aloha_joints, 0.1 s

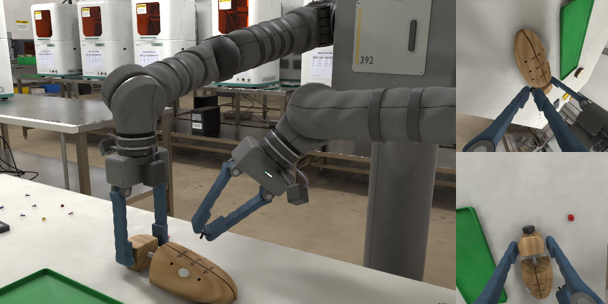R joints 76 2 -83 38 -134 100 78, 681 -55 835, 0 0 -100, -95 -30 0, 64. L joints 67 34 -87 105 -153 59 137, 600 12 871, 52 -43 -74, 75 -17 63, 11. Camera 975 562 1160, -59 -77 -24, -79 61 0
[1.178, 0.600, -1.525, 1.832, -2.678, 1.028, 2.390, 0.09, 1.328, 0.039, -1.449, 0.667, -2.341, 1.745, 1.359, 0.52]

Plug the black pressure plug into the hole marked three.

[1.178, 0.600, -1.525, 1.832, -2.678, 1.028, 2.390, 0.00, 1.330, 0.037, -1.451, 0.663, -2.341, 1.747, 1.357, 0.34]
